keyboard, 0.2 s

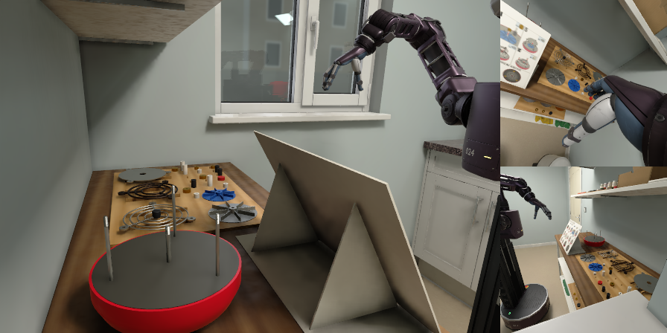R 272 9 973, 0 100 0, -100 0 -1, 81, tips 13 -10 103, 18 89 104, 3 90 105, -11 90 102, -24 88 86. Base. Camera 375, 1 25 97, 100 -2 0

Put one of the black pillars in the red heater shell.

> x3 index -2 0 0 middle 0 -27 -6 ring 0 -19 -1 little 1 -9 3
